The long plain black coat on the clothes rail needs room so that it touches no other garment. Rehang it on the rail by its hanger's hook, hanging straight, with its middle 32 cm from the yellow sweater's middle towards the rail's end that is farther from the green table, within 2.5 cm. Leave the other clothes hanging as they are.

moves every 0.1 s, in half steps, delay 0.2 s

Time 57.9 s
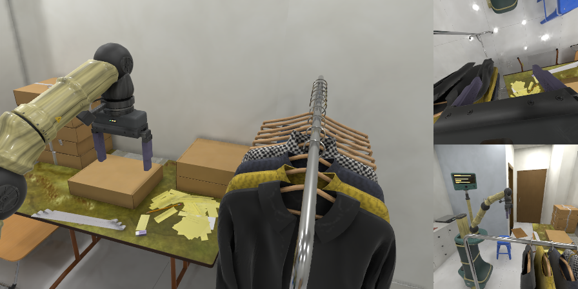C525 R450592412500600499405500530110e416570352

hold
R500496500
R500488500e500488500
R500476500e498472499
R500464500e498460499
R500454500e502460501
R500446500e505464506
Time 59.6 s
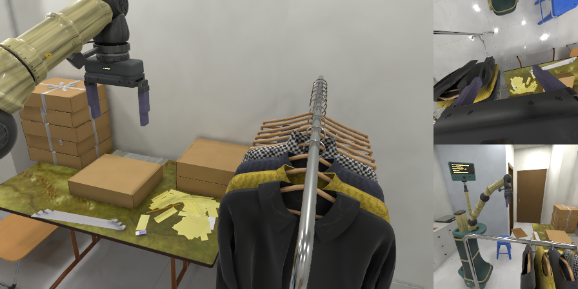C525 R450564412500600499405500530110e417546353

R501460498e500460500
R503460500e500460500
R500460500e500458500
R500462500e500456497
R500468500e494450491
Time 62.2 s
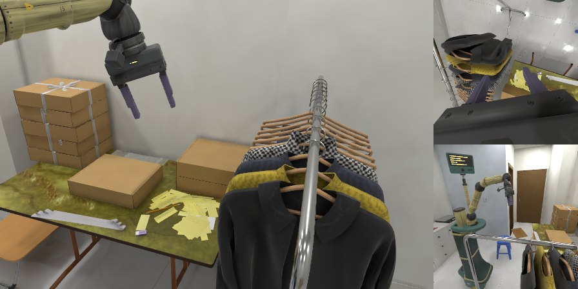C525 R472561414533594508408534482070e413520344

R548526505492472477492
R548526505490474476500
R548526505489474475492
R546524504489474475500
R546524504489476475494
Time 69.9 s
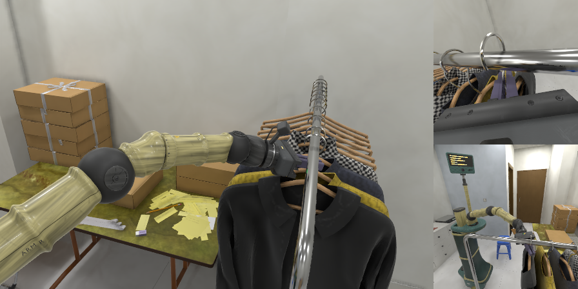C525 R571598426596524511511500401004e453572370

R484490461
R479492453
R479492443
R478492438
R477492436
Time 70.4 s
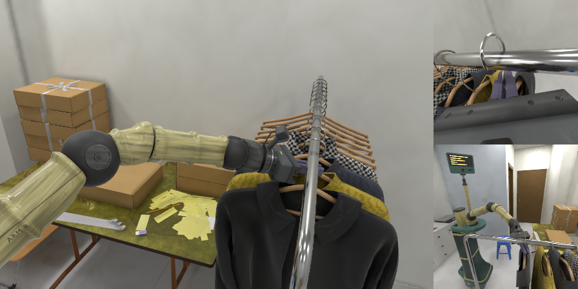C525 R569598419596524511512500401004e447564371

R477492439e463476510
R479492436500504500500e483460486
R480492429e501436454
R477490422e508426437
R473488424e505432437
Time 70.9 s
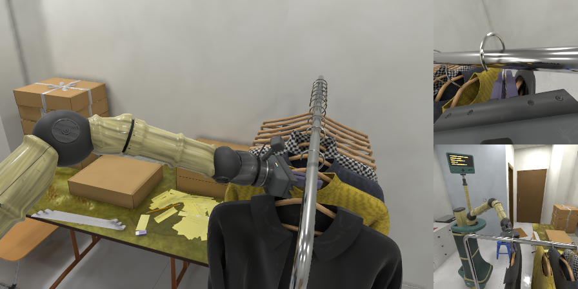C525 R564598404596524511511500401004e437556373

R471490427e502444445
R473490434e501454451
R479490440e500462458
R483490448e500470466
R484492454e501478471
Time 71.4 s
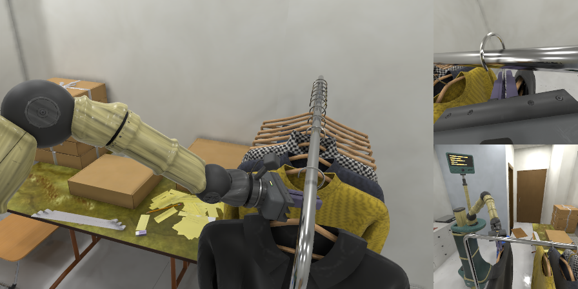C525 R558598385596524510511500401004e438540358

R486492465e499484477
R488492472e500488483
R491494481e500492490
R493498485e502498494
R495504494e506502499
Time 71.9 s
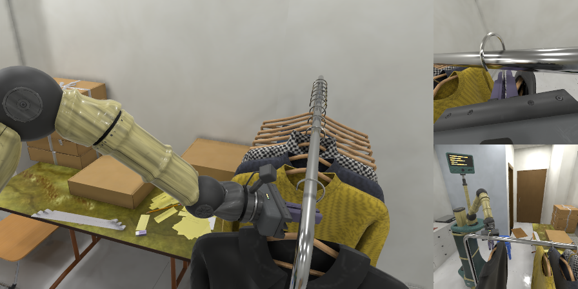C525 R554597374596524511511500401004e438534350

R495508497e506504502
R497506498e505506503
R497502498e503504502
R495496497e502502501
R495494497
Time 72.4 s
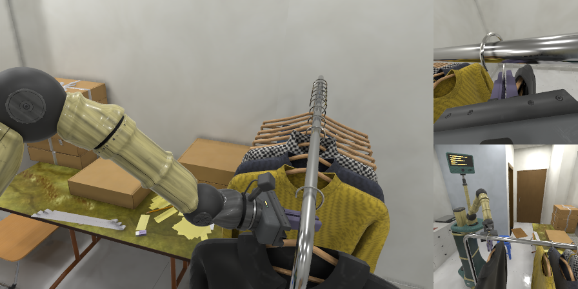C525 R554601373596524510511500401004e439535350

hold
hold
R497498498500498500530
hold
hold
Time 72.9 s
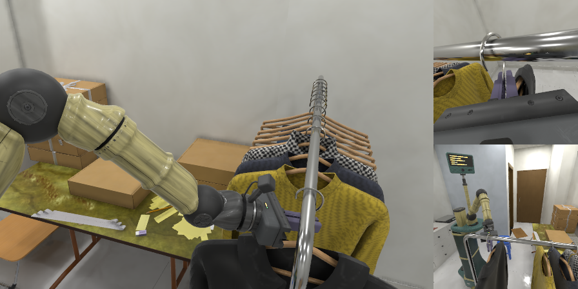C525 R554601373596524510511500401004e439535350

hold
R496506502500500500505
R487500498
R469492495500500500513
R446484493
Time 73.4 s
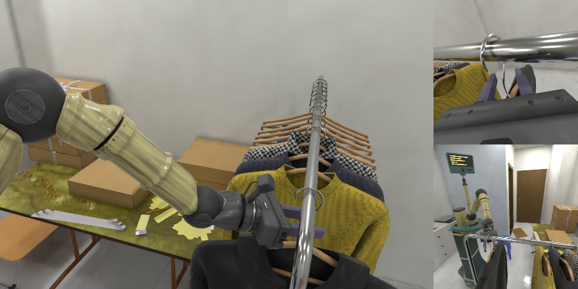C525 R553601373596524511512500401039e439534350

R427478492500500500517
R414470490
R405466488
R403464487
R409464489
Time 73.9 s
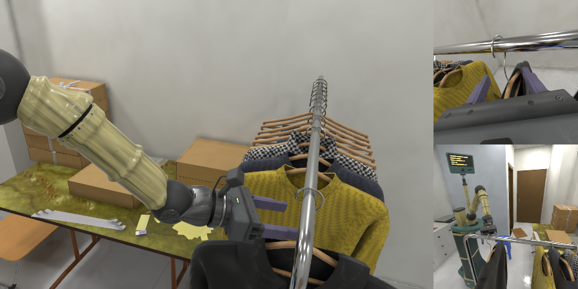C525 R538596371596524511512500401069e429526346

R423466491
R440472491
R460482494
R480490498
R493496500
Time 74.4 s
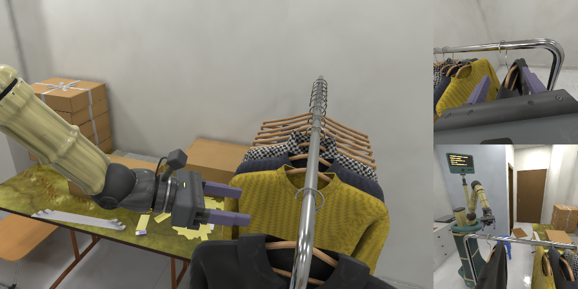C525 R516587368596524511512500401069e412516334

hold
hold
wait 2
R502500504
R502502504
hold
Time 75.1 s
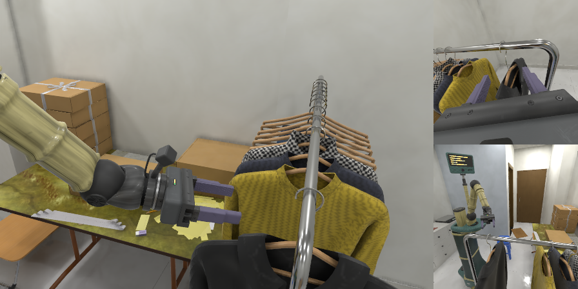C525 R513586368596524511511500401069e410514332

hold
hold
hold
hold
hold
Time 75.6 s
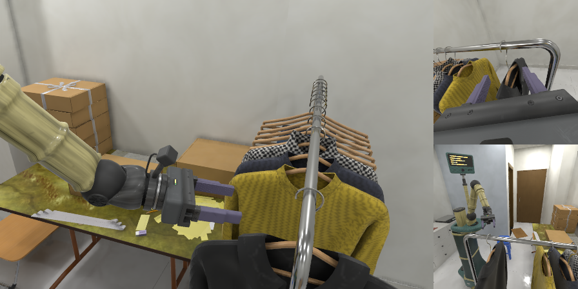C525 R513586368597524511511500401069e411515333

hold
hold
hold
hold
hold
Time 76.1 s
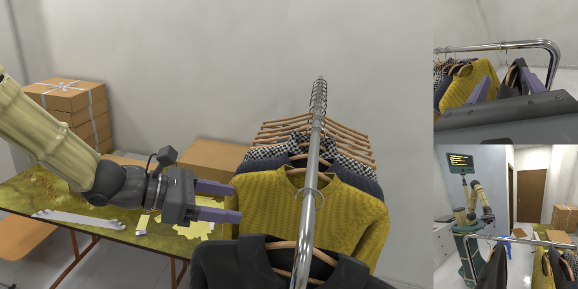C525 R513586368596524511511500401069e411515333

done
